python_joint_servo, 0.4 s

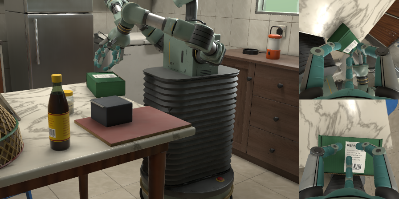R joints 133 19 -117 116 -111 80 16, 503 -69 131, 50 -6 -86, -52 -82 -25, 38, tips 0 -27 146, 23 14 147, -24 13 147. L joints 113 42 -90 90 -80 86 5, 532 116 205, 11 -60 -80, 92 -23 31, 45, tips 0 30 147, 26 -16 147, -26 -15 147. Torso joints 137. Base. Camera 1167 1528 453, -49 -83 -27, -86 50 2
right.servo_j([2.319, 0.326, -2.039, 2.021, -1.945, 1.401, 0.283])
right.gripper.move(0.038)
right.move_thumb(0.000, -0.027, 0.146)
right.move_index(0.023, 0.014, 0.147)
right.move_middle(-0.024, 0.013, 0.147)
left.servo_j([1.969, 0.739, -1.568, 1.568, -1.393, 1.503, 0.083])
left.gripper.move(0.045)
left.move_thumb(0.000, 0.030, 0.147)
left.move_index(0.026, -0.016, 0.147)
left.move_middle(-0.026, -0.015, 0.147)
torso.move(0.137)
base.move(0.000, 0.000, 0.000)

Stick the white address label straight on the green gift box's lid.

right.servo_j([2.354, 0.343, -1.993, 2.132, -1.837, 1.433, 0.349])
right.gripper.move(0.054)
right.move_thumb(0.000, -0.035, 0.146)
right.move_index(0.030, 0.018, 0.147)
right.move_middle(-0.031, 0.017, 0.147)
left.servo_j([1.968, 0.740, -1.568, 1.571, -1.393, 1.501, 0.084])
